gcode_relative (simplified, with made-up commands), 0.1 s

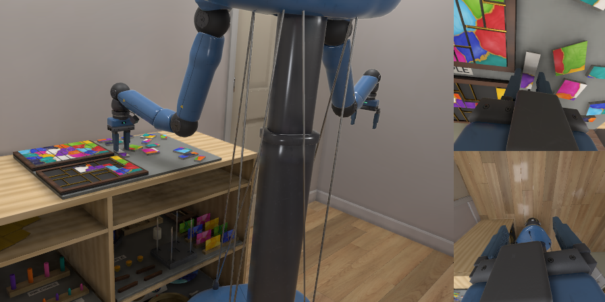R 403 -624 131, 0 0 -100, -78 -62 0, 94. L 375 499 44, 0 0 -100, 43 -90 0, 35. Base. Camera -1180 497 532, 92 -26 -30, -25 -97 6

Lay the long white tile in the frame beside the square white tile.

T2 G91 G1 X0.3 Y0.1 Z-3.7
